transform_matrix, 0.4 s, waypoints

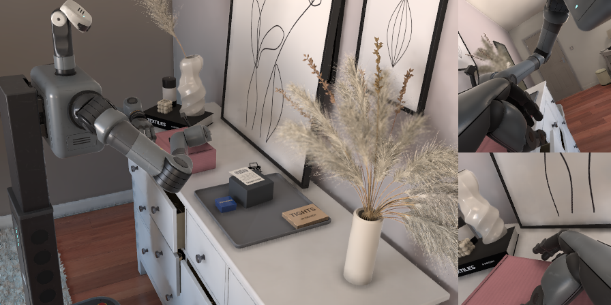R 561 17 1058, -14 82 -55, 99 16 -1, 94, tips 18 -6 123, 29 104 124, 6 105 125, -18 105 121. L 356 32 1047, -18 -56 -81, -9 83 -56, 13, tips 17 -31 123, 25 -61 124, 6 -61 124, -14 -63 121. Base. Camera -301 -1630 1922, 48 75 -45, 85 -53 3
right matrix: -0.077 0.988 -0.136 0.561 0.550 0.156 0.821 0.017 0.832 -0.012 -0.555 1.058; gripper: 0.094; thumb: 0.018 -0.006 0.123; index: 0.029 0.104 0.124; middle: 0.006 0.105 0.125; ring: -0.018 0.105 0.121
left matrix: -0.979 -0.091 -0.182 0.356 0.028 0.826 -0.563 0.032 0.202 -0.556 -0.806 1.047; gripper: 0.013; thumb: 0.017 -0.031 0.123; index: 0.025 -0.061 0.124; middle: 0.006 -0.061 0.124; ring: -0.014 -0.063 0.121
base: 0.000 0.000 0.000

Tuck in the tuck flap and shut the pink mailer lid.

right matrix: -0.061 0.988 -0.144 0.561 0.548 0.153 0.822 0.017 0.834 -0.029 -0.551 1.058; thumb: 0.016 -0.006 0.123; index: 0.028 0.104 0.124
left matrix: -0.998 -0.010 -0.067 0.350 0.028 0.839 -0.543 0.031 0.062 -0.544 -0.837 1.010; gripper: 0.012; thumb: 0.017 -0.032 0.123; ring: -0.014 -0.062 0.121
